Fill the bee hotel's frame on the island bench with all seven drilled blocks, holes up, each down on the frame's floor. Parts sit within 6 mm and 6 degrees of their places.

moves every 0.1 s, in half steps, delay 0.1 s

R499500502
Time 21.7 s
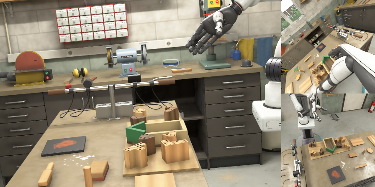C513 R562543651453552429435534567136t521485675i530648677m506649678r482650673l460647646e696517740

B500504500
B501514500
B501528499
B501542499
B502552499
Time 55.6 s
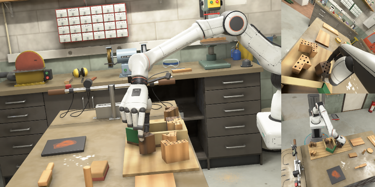C513 R491624608500600500473500404032t521530676i522603678m509562591r486558581l469559574e593529653

R503430518501534496500m500502498r500502499
R502436520501540496500
R502452520501544496500
R502468520503546497500
R502484520503546497500
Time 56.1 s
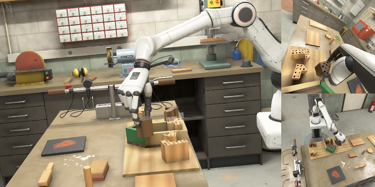C513 R491609613504600500443502418033t521530676i522603678m509564589r486560580l469559573e604521655

R502494520505548497500
R503498522505548497500
R503498522505546497500
R503498522505546497500
R502498520505548497500
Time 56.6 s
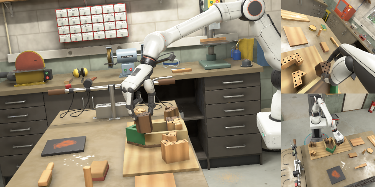C513 R492607618508600500413507451033t521530676i522603678m509564589r486560580l469559573e612516654

R504496520504548499500
R503498522506548500500
R504498520506548500500
R502498520507548498500
R503498522507548498500
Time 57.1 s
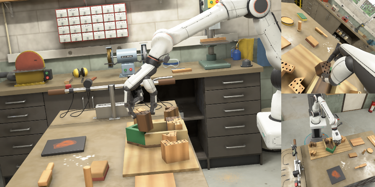C513 R492607623510599498401510495033t521530676i522603678m509564589r486560580l469559573e617514653

R503498522506550500500
R503498522506548500500
R504498520506548500500
R503500522506550500500
R504500520506550500500
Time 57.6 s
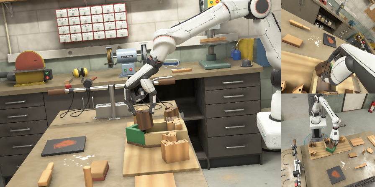C513 R492607628509600497409510540033t521530676i522603678m509564589r486560580l469559573e615515650

R503500522506550500500
R505500523506548500500
R506498521506548500500t504532492r499501499
R506498521506548502500
R504500520506548502500
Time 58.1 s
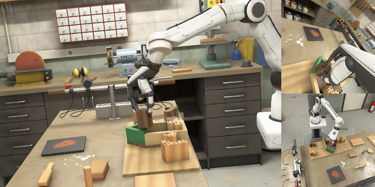C513 R492607634506600497437507578033t522530676i522603678m509564589r486561580l469559573e610518646

R505500523506550502500
R506500521504548501500
R506502521504546501500
R504506520504544501500
R505512518504540501500
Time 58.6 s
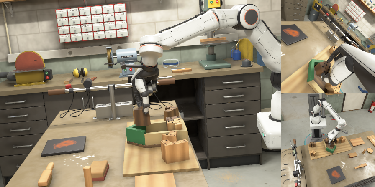C513 R493607639502600498473503596033t523530676i522603678m509564589r485561580l469559573e601524643

R504516514504530501500
R504516508502518501500
R505510506500508500500
hold
hold
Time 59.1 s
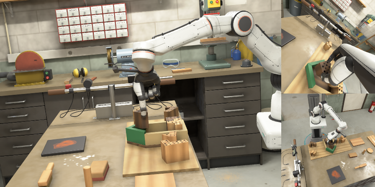C513 R493610642500600500501500600033t523530676i522603678m509564589r485561580l469559573e596529641

hold
hold
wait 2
R502492501
R502488501
R500490500
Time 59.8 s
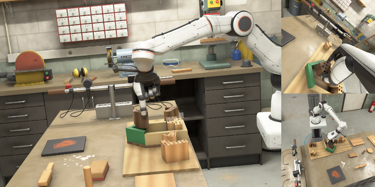C513 R493610642500600500501500600033t523530676i522603678m509564589r485561580l469559573e596529641

R500496500499500502500
R502504501
R504508501
R501514503
R501518503
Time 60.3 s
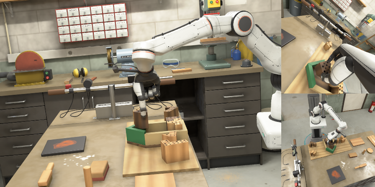C513 R493611642499600500501500600033t523530676i522603678m509564589r485561580l469559573e596529641

R502524501
R504528501
R504536501
R501536503
R501526503
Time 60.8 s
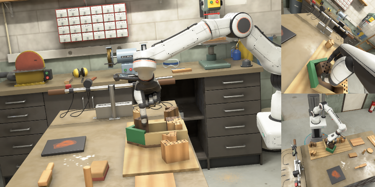C513 R493620642499600500501500600033t523530676i522603678m509564589r485561580l469559573e594531641

R503518503
R504510501
R502506501
R502502501
hold
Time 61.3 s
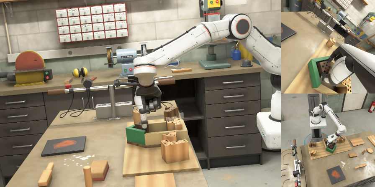C513 R493624642499600500501500600033t523530676i522603678m509564589r485561580l469559573e593532640

hold
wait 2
R501500503t501517497i501484497
Rt500499500i500499500l500500501
R504500501i500501500l500500501
R504500501t500499500i500501500l501500500
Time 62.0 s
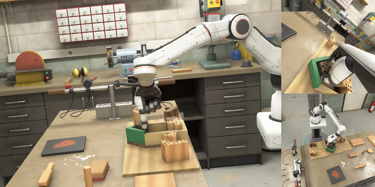C513 R493624642499600500501500600035t522528677i521604678m509564589r485561580l468559573e593532640

Rt500499500i500502500l501500500
Rt500498500i500502500
Rt500496500i500503500
R501490503m500500501r500500501
R503480503m500498507r500500504l500499502
R507466511499504502500r500500504
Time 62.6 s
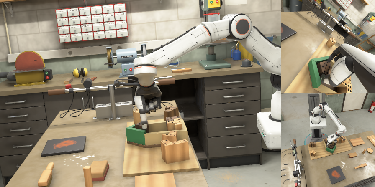C513 R493624642499600500501500600041t522524677i521609678m509564589r485561580l469559573e593532640

R514456521499506504500t499499500m500499509r500497508l502497505
R527456540499512508500t499494500i500506500m500500508r500497507l501499504
R538464558500518513500t499489500i500512500m500500507r500500505l501499503
R546480573503522518500t500485500i500516500m500500505r500500503l500500502
R552492582505524518500t500486500i500514500r500500503l500500502
